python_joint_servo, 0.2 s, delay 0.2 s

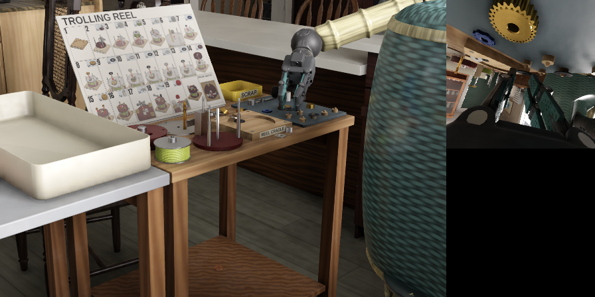R joints 130 63 38 115 -12 -66 78, 561 -216 57, -36 81 -46, -91 -41 -1, 27. Torso joints 437. Camera -363 1101 473, 62 -71 -33, -75 -66 1
arm.servo_j([2.272, 1.105, 0.660, 2.001, -0.210, -1.145, 1.366])
arm.gripper.move(0.027)
torso.move(0.437)

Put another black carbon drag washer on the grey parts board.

arm.servo_j([2.273, 1.096, 0.654, 2.000, -0.217, -1.141, 1.373])
arm.gripper.move(0.023)
